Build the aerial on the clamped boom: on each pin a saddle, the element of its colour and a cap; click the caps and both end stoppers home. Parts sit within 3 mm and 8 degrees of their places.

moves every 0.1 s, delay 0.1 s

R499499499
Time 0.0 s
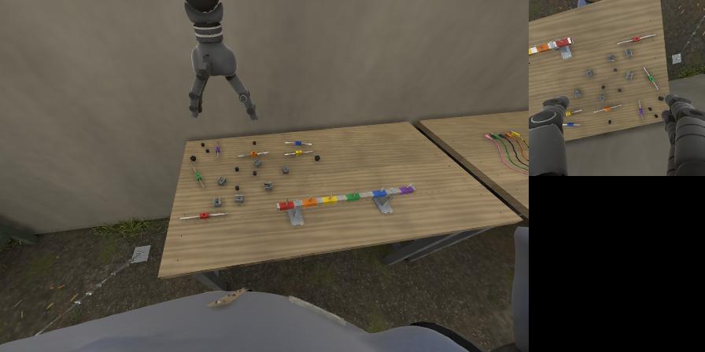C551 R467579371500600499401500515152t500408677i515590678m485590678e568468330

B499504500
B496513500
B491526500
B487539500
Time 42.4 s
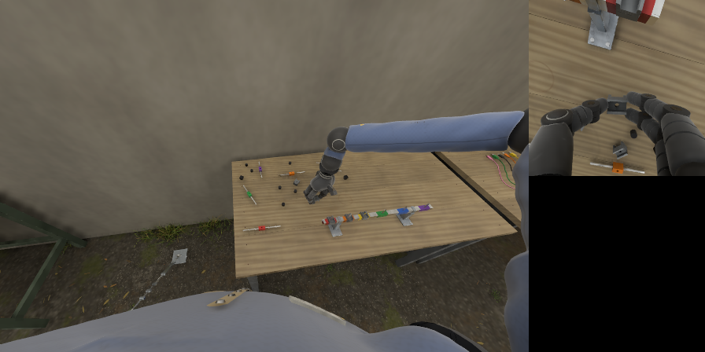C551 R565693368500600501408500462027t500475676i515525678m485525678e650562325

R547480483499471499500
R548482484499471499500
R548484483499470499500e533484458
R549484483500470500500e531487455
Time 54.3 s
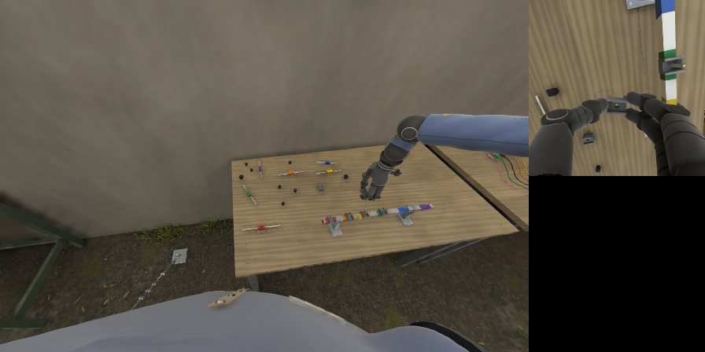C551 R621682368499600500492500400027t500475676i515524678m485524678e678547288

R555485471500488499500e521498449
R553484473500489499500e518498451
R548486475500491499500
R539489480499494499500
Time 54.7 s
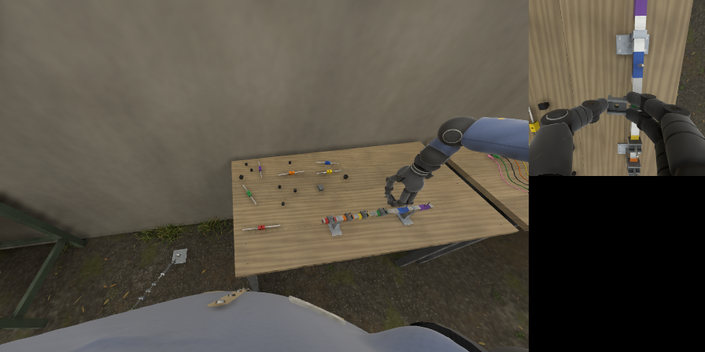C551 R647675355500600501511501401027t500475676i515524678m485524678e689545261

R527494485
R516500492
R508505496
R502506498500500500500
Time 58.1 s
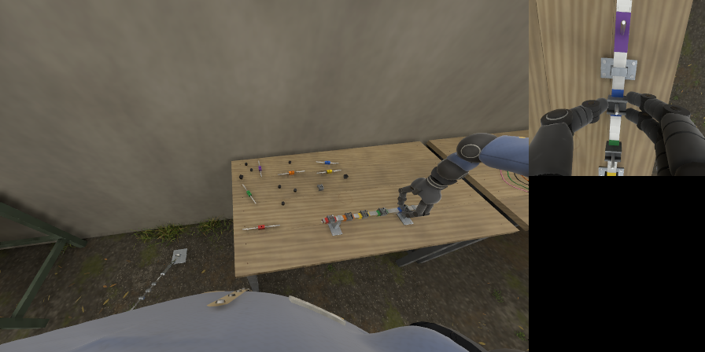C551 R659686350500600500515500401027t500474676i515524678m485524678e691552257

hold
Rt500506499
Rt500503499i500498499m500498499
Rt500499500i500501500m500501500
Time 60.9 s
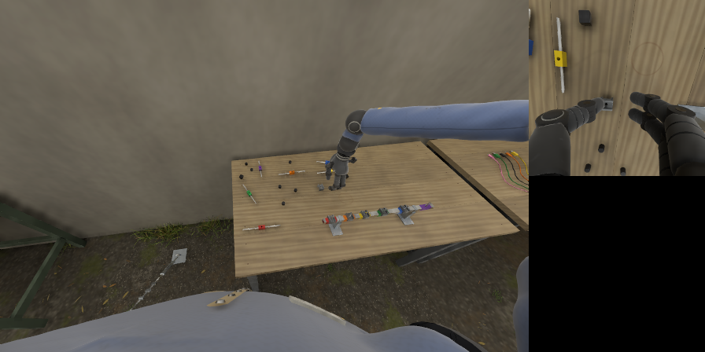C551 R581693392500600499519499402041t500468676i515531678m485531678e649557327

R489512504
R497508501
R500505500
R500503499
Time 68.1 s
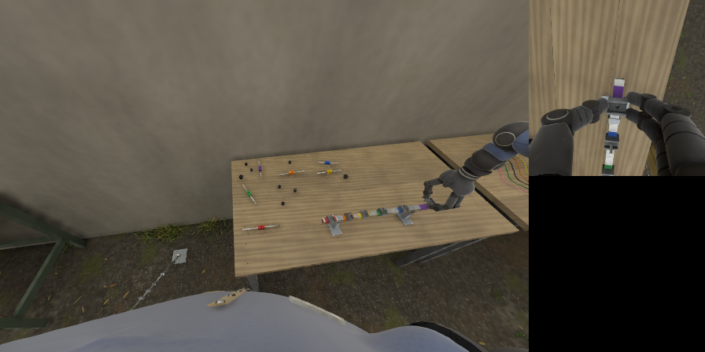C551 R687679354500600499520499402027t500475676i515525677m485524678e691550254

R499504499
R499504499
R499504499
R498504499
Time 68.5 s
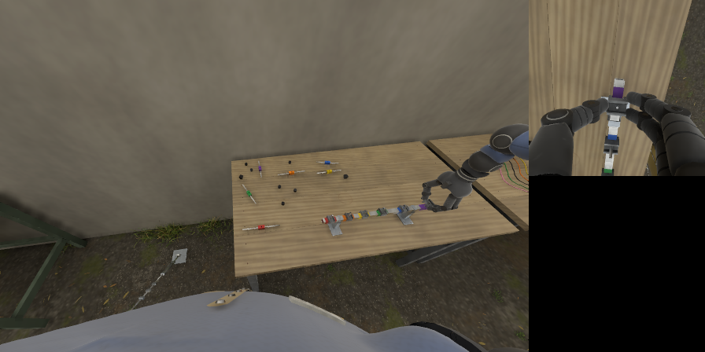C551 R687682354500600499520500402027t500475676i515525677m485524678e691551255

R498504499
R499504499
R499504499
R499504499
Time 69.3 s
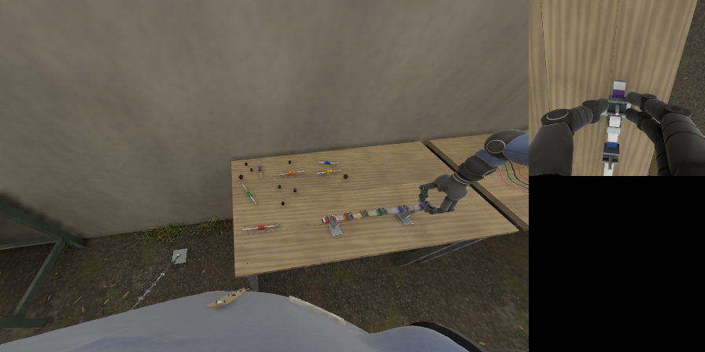C551 R687686354500600500520500402027t500475676i515525677m485524678e691552256

hold
R498498499
hold
Rt500504499i500496499m500495499
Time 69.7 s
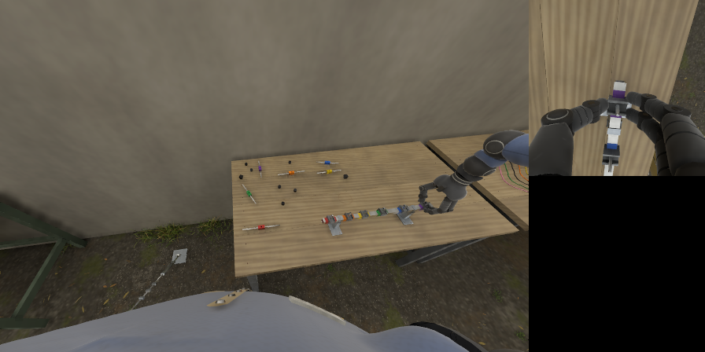C551 R687687354500600499520500402027t500475676i515525677m485525678e691552256

Rt500501500i500499500m500499500
Rt500499500i500501500m500501500
Rt500498500i500503500m500503500
Rt500497500i500503500m500503500
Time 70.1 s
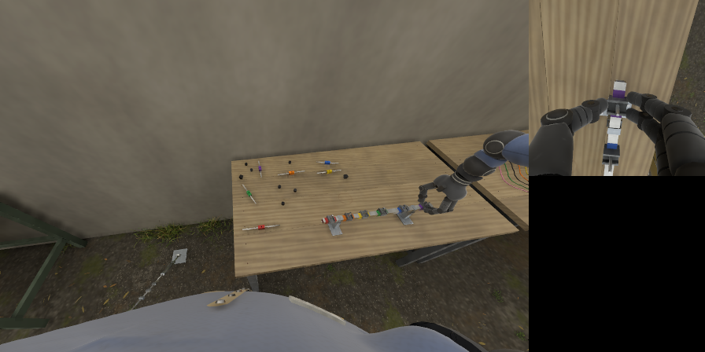C551 R687687354500600500520500402030t500474676i515526678m485526678e691552256

hold
Rt500498500i500501500
Rm500501500
R499495499t500497500i500502500m500503500
R498485499t500497500
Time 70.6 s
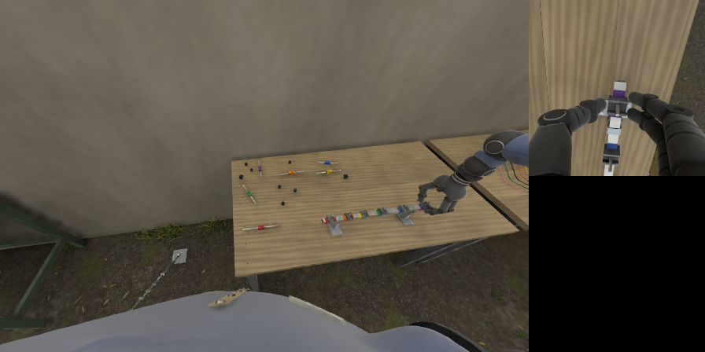C551 R687687354500600500520500402035t500471676i515528678m485529678e691552256

R492474501t500504500i500496500m500495500
R475466509501502500500t500504500i500496500m500495500e498489506
R456468516500504500500t500504500i500496500m500495500e495487518
R443481522500507500500t500501500i500499500e491490531
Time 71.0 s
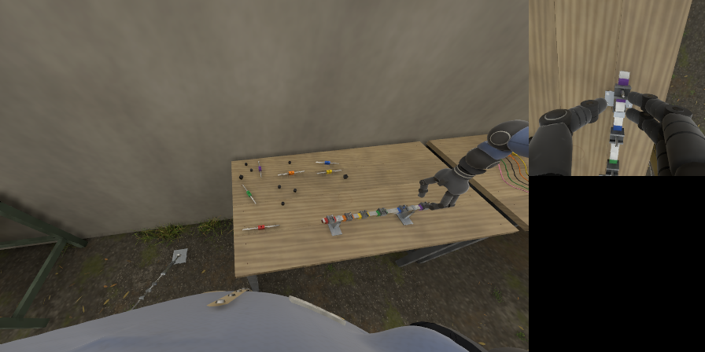C551 R680677357500600501518501402031t500473676i515526678m485526678e691550255

R437496524499511500500t500504499i500497499m500497499
R437503525499515500500t500499500i500501500m500499500
R436505525500517500500t500502500i500498500m500498500
R436505524501517501500t500504499i500497500m500496499e483503543
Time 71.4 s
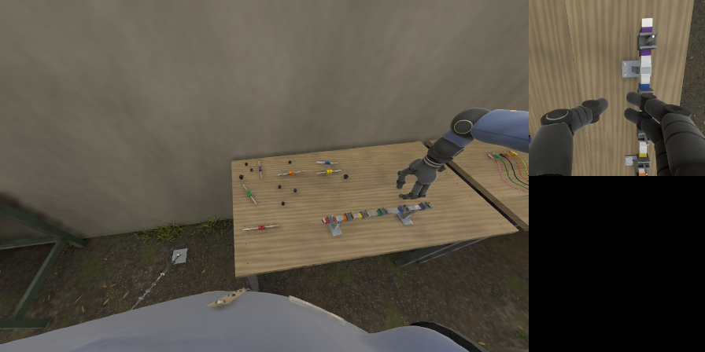C551 R655675367501600500501500400028t500474676i515525677m485524678e687547269

R436505523500516501500t500507498i500495499m500494498
R435505524500517501500t500499501i500500501m500501501
R436506524500517500500i500501501m500503501
R437505524501517500500e474507545
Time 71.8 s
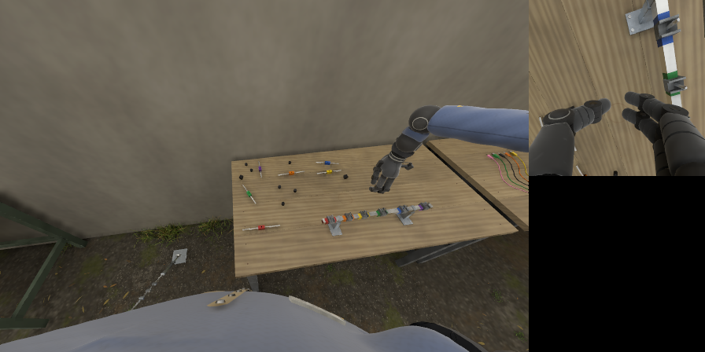C551 R628679377500600500476500403022t500477676i515523678m485521678e678549289

R436505524501517501500e471505545
R436505524500517501500
R437505524500517500500
R436504524501517500500
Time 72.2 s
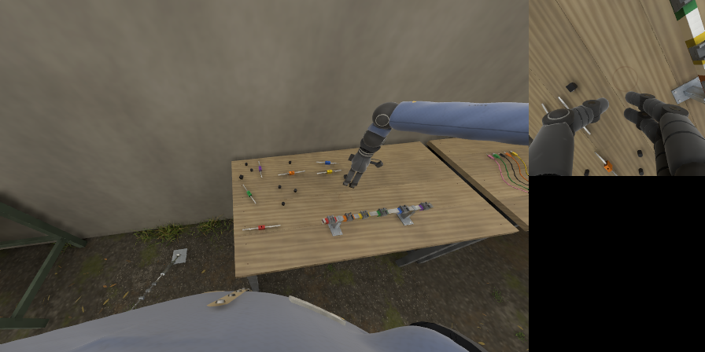C551 R601681387500600500453500412026t500475677i515523678m485523678e666551308

R437505524501516500500e463513541
R436505524500516501500e459513541
R435505524500517501500e456513541
R436505524501517500500e454515538
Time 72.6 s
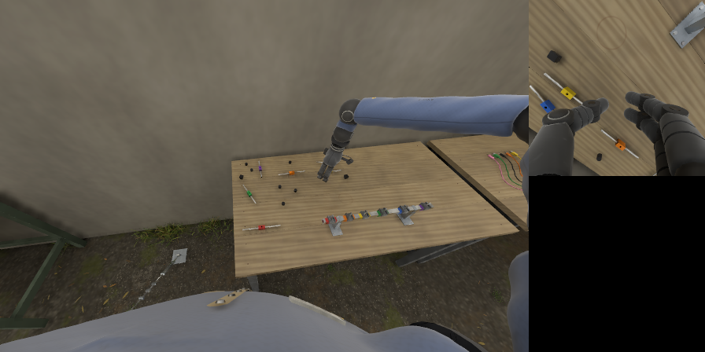C551 R575684398500600499433499426026t500475677i515523678m485523678e649556326

R436505524501517500500e451515537
R437505524501517500500e450515533
R436505524501517500500e446516532
R436506524501517500500e445518529
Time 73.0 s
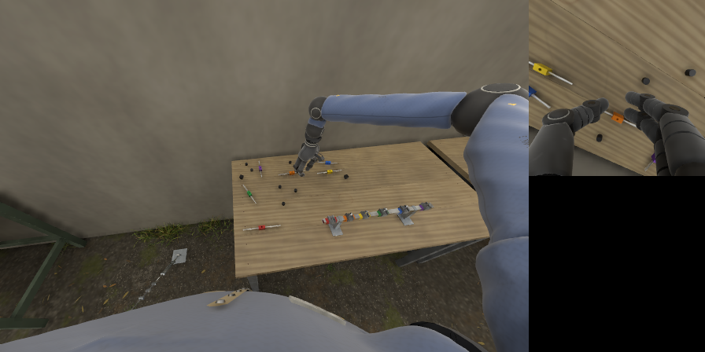C551 R548687408500600500416500445026t500475677i515523678m485523678e629561342

R435506524501517500500e439506529
R436506524501517500500e437501526
R436503526501516500500e436506522
R437506524500515500500e436516517
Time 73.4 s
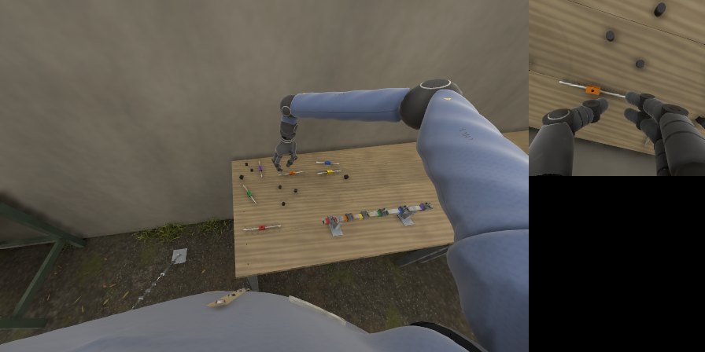C551 R522690418500600500405500468026t500475677i515523678m485523678e603564354

R438506523501513501500e434511516
R443505521501509500500e433499512
R453505517501505500500e442500508
R468507512
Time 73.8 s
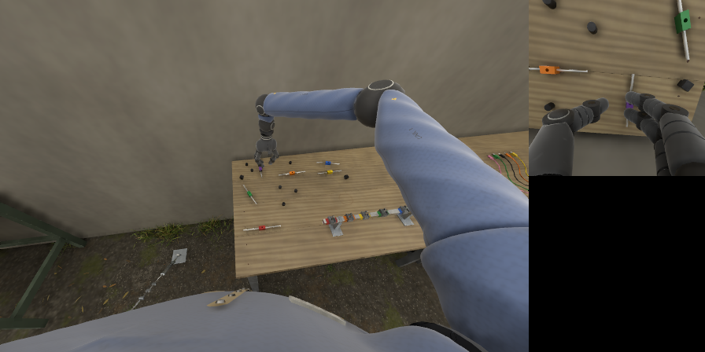C551 R497693428500600499401500484026t500475677i515523678m485523678e576567360

R482510507
R493509503
R498508500
R500506498
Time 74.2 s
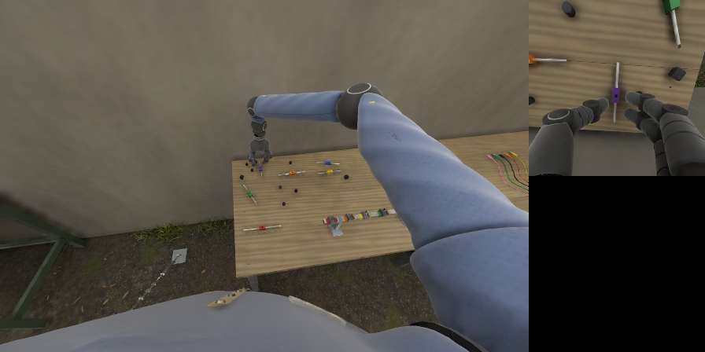C551 R491697431500600499401500485026t500475677i515523678m485523678e564569361

R500503498
R499501499
hold
hold
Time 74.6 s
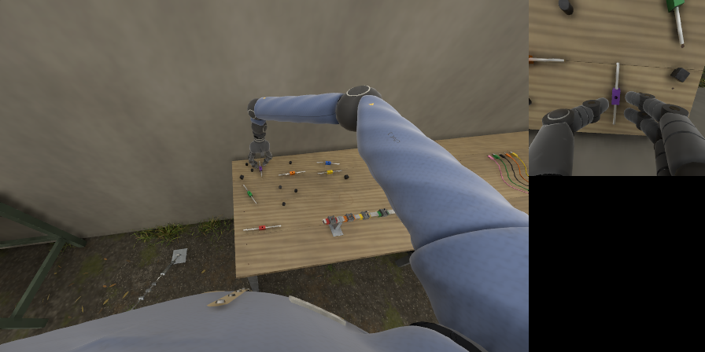C551 R491699431500600500401500485026t500475677i515523678m485523678e564571361

hold
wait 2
R500499499
hold
hold
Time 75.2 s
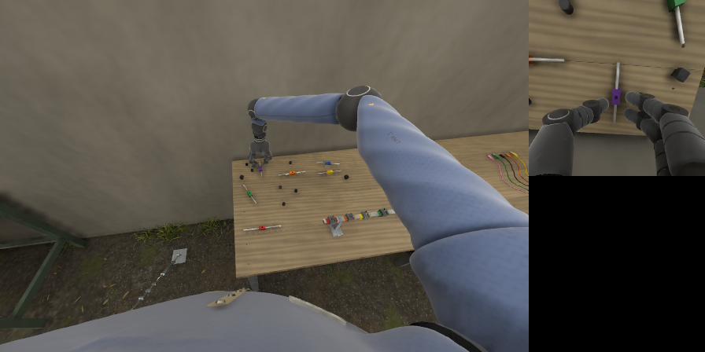C551 R491699431500600500401500485026t500475677i515523678m485523678e564571361

hold
R500502498
R500507497
R500513498
R499516499t500505500i500496500m500496500
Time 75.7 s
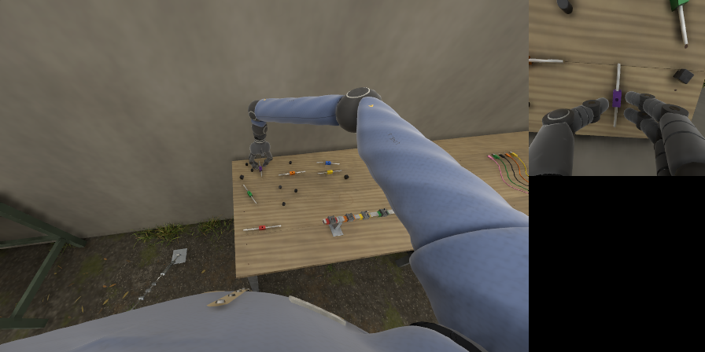C551 R491701430500600500401500485026t500475677i515523678m485523678e565572361

R499514499i500495500m500495500
R499509498t500506500i500495500m500495500
R500503499t500506500i500495500m500495500
R500500499t500505500i500495500m500495500
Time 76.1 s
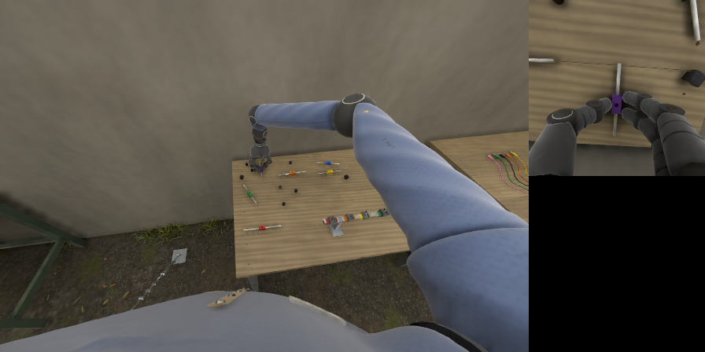C551 R491707430500600500401500485015t500481677i515518678m485519678e563576361

Rt500501500i500499500m500499500
Rt500504498i500497498m500497498
R499500499t500508496i500494497m500494497
Rt500510495i500492497m500492497
hold
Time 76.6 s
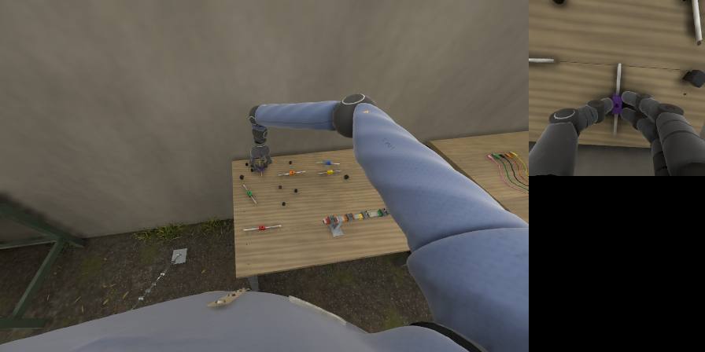C551 R491707430500600500401500485012t500483677i515517678m485517678e563576361

Rt500509497
R502493498
R506484496
R520479490
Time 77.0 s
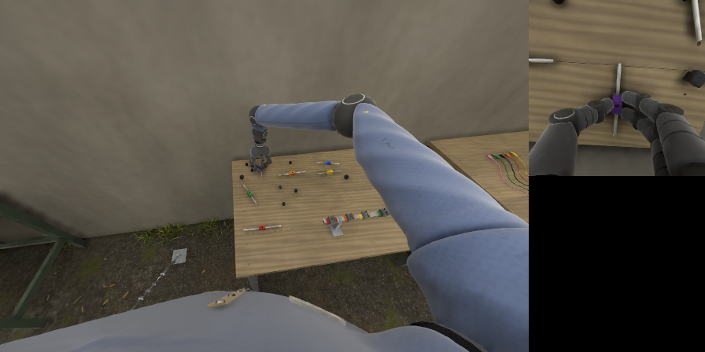C551 R492707430500600500401500485011t500483676i515517678m485517678e564576361

R541481482e548484496
R558485476e563485492
R563486474e567487487
R563489473e564490484
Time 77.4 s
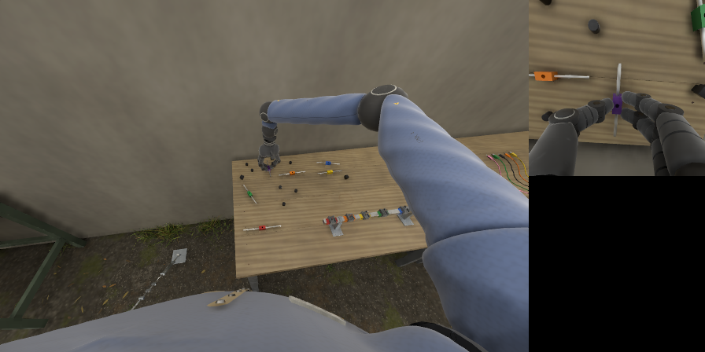C551 R507699424500600501401500485011t500483676i515517678m485517678e584568359

R563489474e561488481
R562489473
R562489473
R562489474
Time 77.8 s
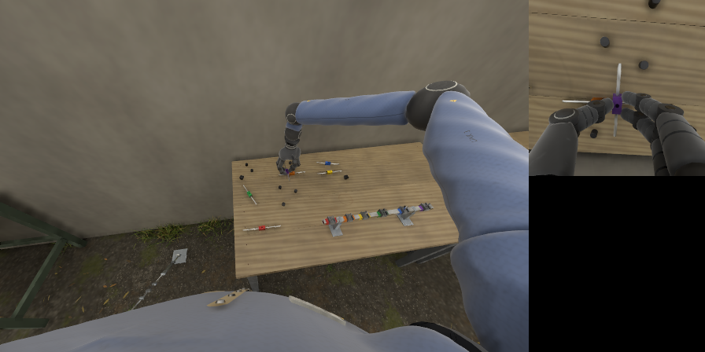C551 R533695414500600501401500485011t500483676i515517678m485517678e611564351

R562488474e553490471
R562489474
R561489474e549490467
R561488475e547489465
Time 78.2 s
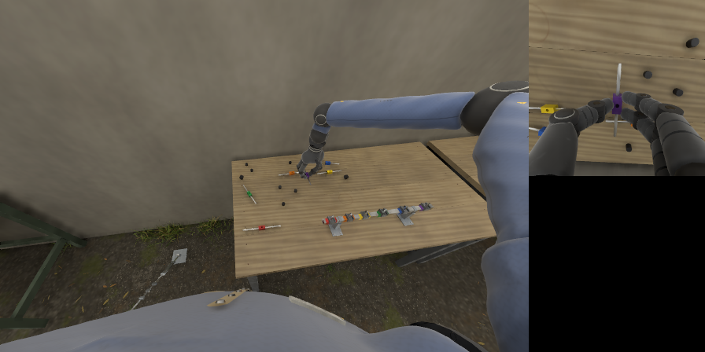C551 R560691403500600501401500485011t500483676i515517678m485517678e635558338

R562488474
R561489474
R561489474e541493458
R562488474e538490457
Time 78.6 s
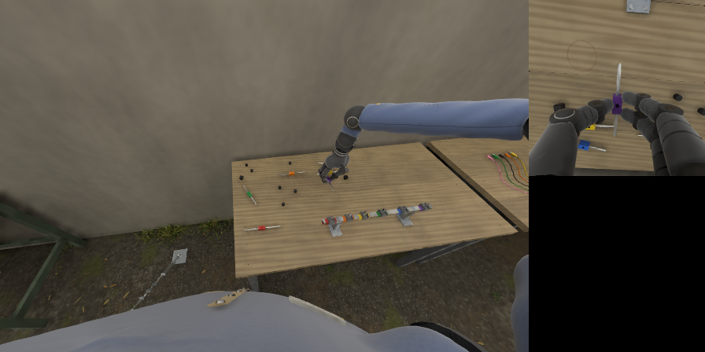C551 R586687393500600500401500485011t500483676i515517678m485517678e655555321

R561488474e537491455
R561488474e535494453
R561489474e531496454
R562489474e528497454
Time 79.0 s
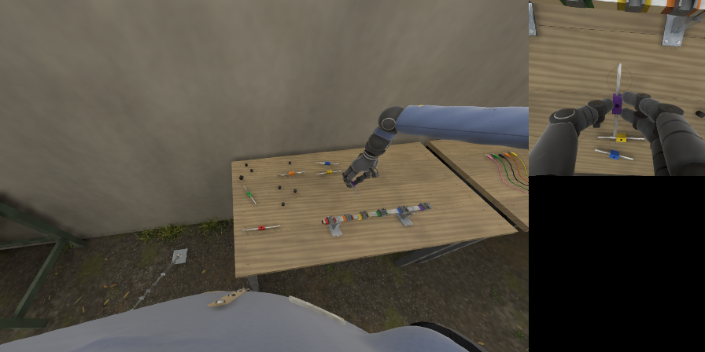C551 R612682382499600500401500484011t500483676i515517678m485517678e671550302

R562487475e525496455
R560489474e524499453
R562488474e521499454
R562489474e518499456
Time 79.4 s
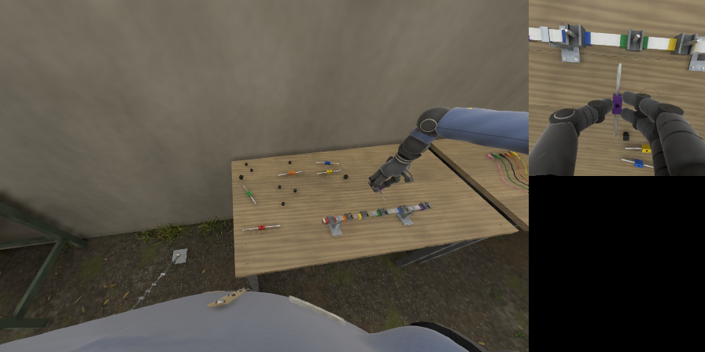C551 R639678372499600500401499485011t500483676i515517678m485517678e682548281

R561488474e516500457
R559488475e513501461
R559488475e511503464
R553490478e508503471
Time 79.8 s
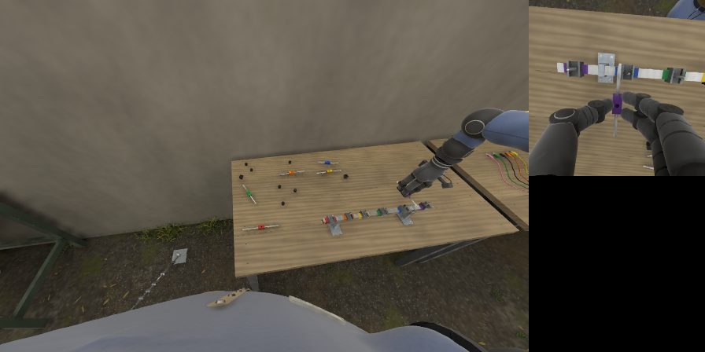C551 R665673362499600500401499485011t500483676i515517678m485517678e689547262

R542493482e506502477
R528497488e503504488
R517502492e501504496
R508506496e500503501
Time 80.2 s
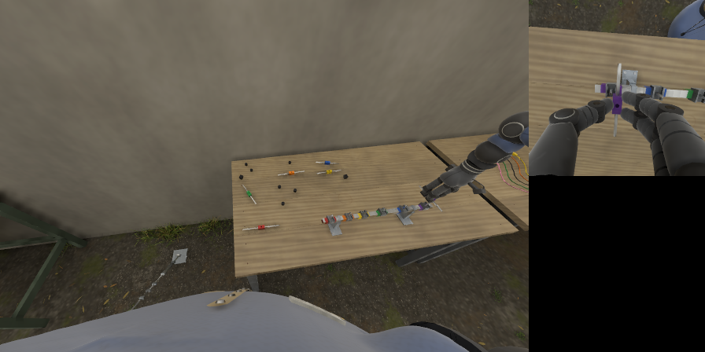C551 R685671354499600500401499485011t500483676i515517678m485517678e692550251

R502506498e500503502
R499504499e500502502
R498503499e500501502
R498501499
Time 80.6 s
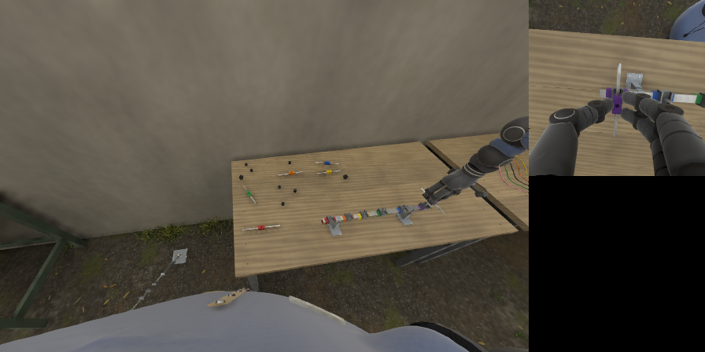C551 R686674353500600500401500485011t500483676i515517678m485517678e692550251

R499500499
hold
hold
hold
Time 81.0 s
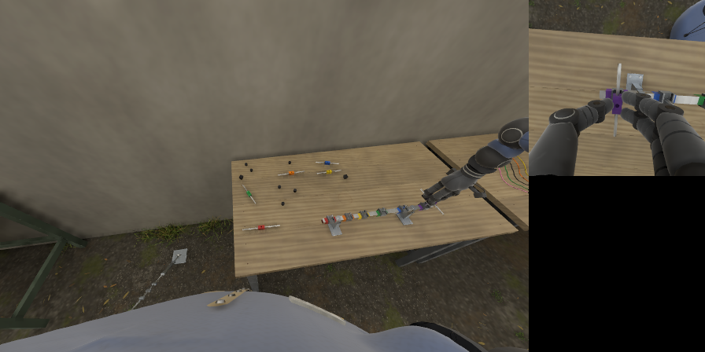C551 R687675353500600500401500485011t500483676i515517678m485517678e692550252

hold
hold
R498497500
hold
hold
R498498499
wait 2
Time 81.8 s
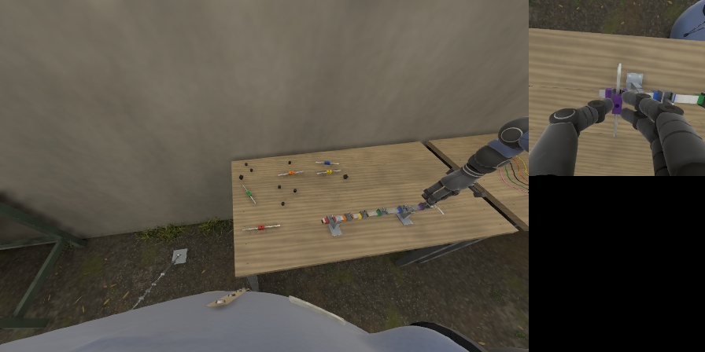C551 R686675354500600500401500485011t500483676i515517678m485517678e692550252

R499499499
R499501499500501500500
R499502499
R499501499
R499501499
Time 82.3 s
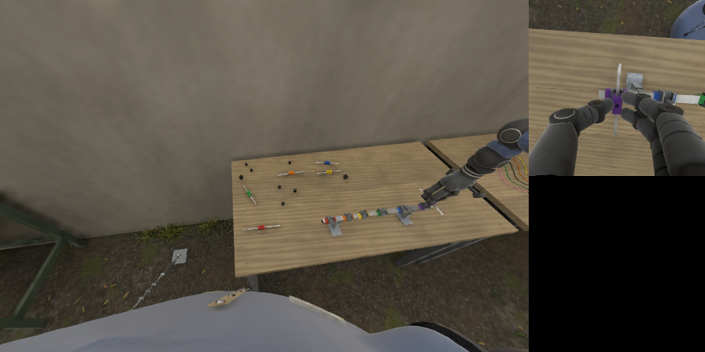C551 R686676354500600500401500485011t500483676i515517678m485517678e692550252

R499502499
R498503499
R498503499
R499504499
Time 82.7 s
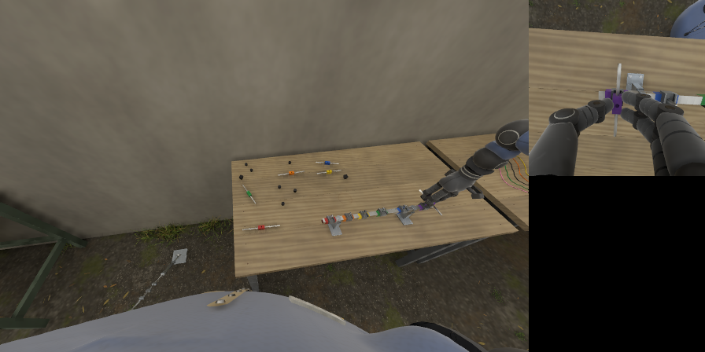C551 R686677354500600500401500485011t500483676i515517678m485517678e692551252

R499504499
R499504499
R498504499501500500500
R498504499
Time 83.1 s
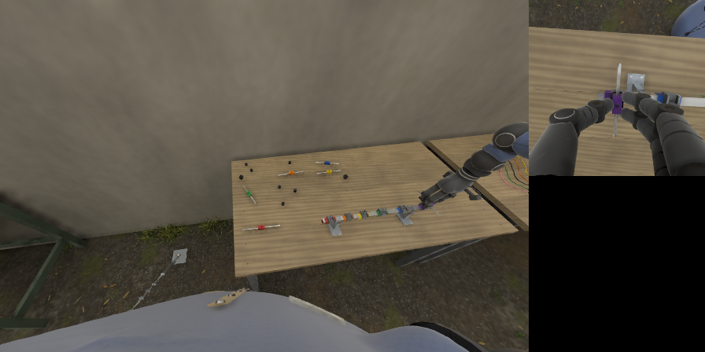C551 R686680353500600500401500485011t500483676i515517678m485517678e692552253

R499504499
R499504499
R498503499
R498501499
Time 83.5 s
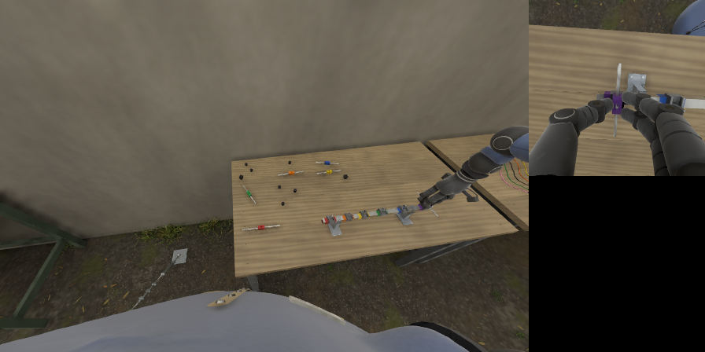C551 R686682354500600500401500486011t500483676i515517678m485517678e692552253

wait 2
Rt500506497i500495498m500495498
Rt500502499i500498499m500499499
Rt500499500i500501500m500501500
Rt500498500i500503500m500502500
